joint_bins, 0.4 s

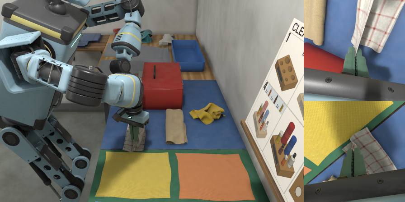R joints 123 48 -125 122 -100 64 13, 401 -230 62, 1 -1 -100, -88 48 -1, 2. L joints 132 2 -131 118 -117 57 35, 409 18 68, 38 -1 -92, -92 1 -38, 2. Torso joints 433. Base. Camera 473 -1208 769, 0 87 -48, 100 0 0

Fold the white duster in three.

119 132 128 140 112 129 189 0 114 109 118 145 77 172 184 0 129 128 128 128
